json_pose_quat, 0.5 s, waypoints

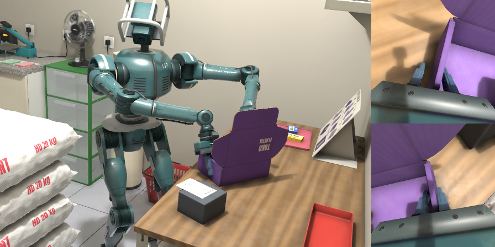R 618 33 876, 47 1 -88, -1 -100 -1, 20. L 592 261 865, 42 1 -91, 2 -100 0, 40. Base. Camera 1725 -811 1569, -79 50 -34, 51 86 8
{"right": {"position": [0.618, 0.033, 0.876], "rotation": [0.004, -0.970, 0.005, -0.242], "gripper": 0.020}, "left": {"position": [0.592, 0.261, 0.865], "rotation": [0.001, -0.976, -0.011, -0.217], "gripper": 0.040}, "base": [0.000, 0.000, 0.000]}

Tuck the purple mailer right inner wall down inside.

{"right": {"position": [0.617, 0.033, 0.845], "rotation": [-0.002, -0.970, -0.001, -0.243], "gripper": 0.017}, "left": {"position": [0.546, 0.272, 0.942], "rotation": [0.000, -0.975, -0.011, -0.221]}, "base": [0.000, 0.000, 0.001]}
